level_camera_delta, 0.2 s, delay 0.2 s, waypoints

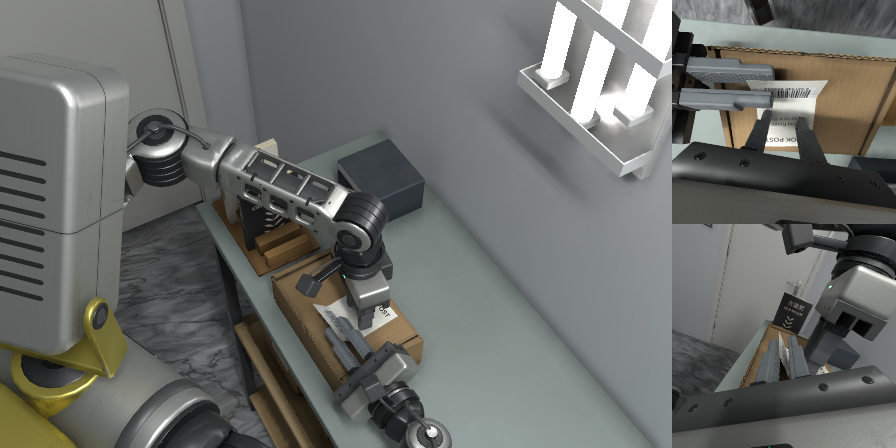R -10 969 595, -53 -3 85, 69 -59 42, 13. L 21 988 641, 1 100 0, -36 1 93, 35. Base. Camera 1073, -1 77 63, 100 1 0

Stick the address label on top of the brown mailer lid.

R490478492500500499509 L498504499499500501499 B500500500
